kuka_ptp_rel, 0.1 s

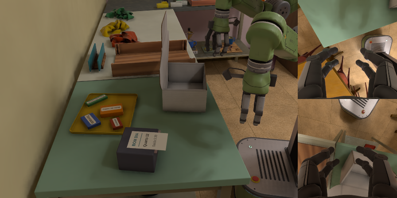R joints -35 -26 86 60 117 151 34, 409 32 139, 9 5 -99, -48 88 0, 54, tips 18 -40 147, 18 30 147, -18 30 147, -18 -30 147. L joints 53 -27 88 58 75 -165 105, 307 496 134, 0 0 -100, -12 -99 0, 56, tips 18 40 147, 18 -32 147, -18 -32 147, -18 32 147. Torso joints 689. Base. Camera 445 1184 615, 20 -82 -54, -98 -20 -5

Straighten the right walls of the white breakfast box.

R: GRIP(37.0)
R: SET_thumb({thumb_x 0.0, thumb_y 4.1, thumb_z 0.0})
R: SET_index({index_x 0.0, index_y 2.6, index_z 0.0})
R: SET_middle({middle_x 0.0, middle_y 2.6, middle_z 0.0})
R: SET_ring({ring_x 0.0, ring_y -2.6, ring_z 0.0})
L: GRIP(50.1)
L: SET_thumb({thumb_x 0.0, thumb_y 6.4, thumb_z -1.0})
